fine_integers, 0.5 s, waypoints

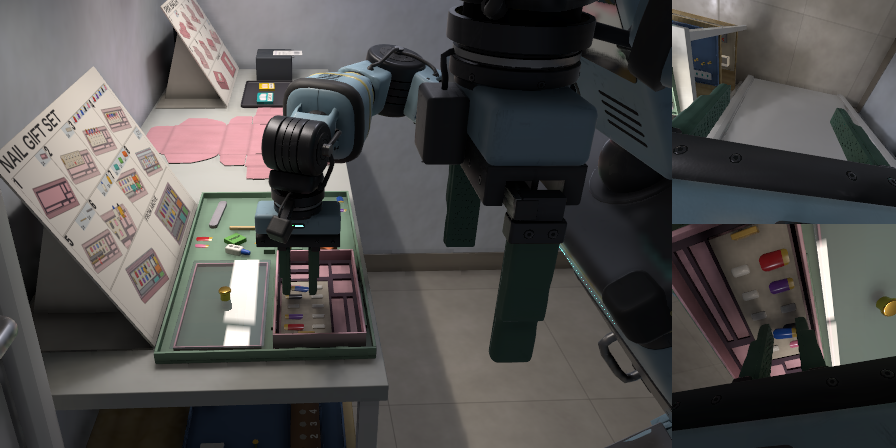R 499 -183 40, -1 -1 -100, 100 -4 -1, 25. L 387 261 332, 0 0 -100, 0 100 0, 110. Base. Camera 494 582 536, -5 -88 -46, -100 5 2
49926,-18337,3994,22632,21788,-140,2534,38714,26125,33229,7,31408,9,11000,0,0,0

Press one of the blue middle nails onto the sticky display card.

50449,-16507,2935,22199,22230,6,2357,38699,26096,33239,2,31408,-1,11000,12,-5,1
